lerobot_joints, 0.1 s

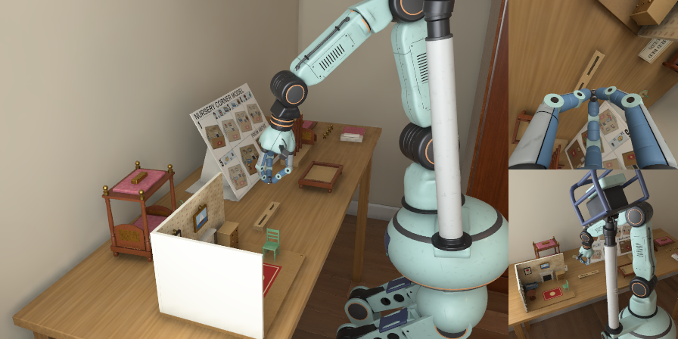R joints -31 -1 122 -19 41 44, 348 177 142, 20 -2 -98, 98 0 20, 9, tips 0 -13 146, 12 6 146, -10 6 146. Torso joints 174. Base. Camera -43 1258 666, 34 -85 -40, -93 -37 -2
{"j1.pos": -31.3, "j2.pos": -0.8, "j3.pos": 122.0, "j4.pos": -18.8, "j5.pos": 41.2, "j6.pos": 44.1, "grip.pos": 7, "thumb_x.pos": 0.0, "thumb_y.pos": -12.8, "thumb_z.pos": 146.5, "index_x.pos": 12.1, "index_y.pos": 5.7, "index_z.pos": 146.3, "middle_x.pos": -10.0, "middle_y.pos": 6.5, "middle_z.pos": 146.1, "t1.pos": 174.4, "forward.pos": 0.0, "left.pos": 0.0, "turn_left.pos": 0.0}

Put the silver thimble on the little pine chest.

{"j1.pos": -37.8, "j2.pos": 6.6, "j3.pos": 114.4, "j4.pos": -20.9, "j5.pos": 42.9, "j6.pos": 51.5, "grip.pos": 0, "thumb_x.pos": 0.0, "thumb_y.pos": -8.5, "thumb_z.pos": 144.4, "index_x.pos": 6.6, "index_y.pos": 2.7, "index_z.pos": 143.4, "middle_x.pos": -4.7, "middle_y.pos": 4.8, "middle_z.pos": 143.5, "t1.pos": 174.4, "forward.pos": -0.1, "left.pos": -0.1, "turn_left.pos": 0.0}
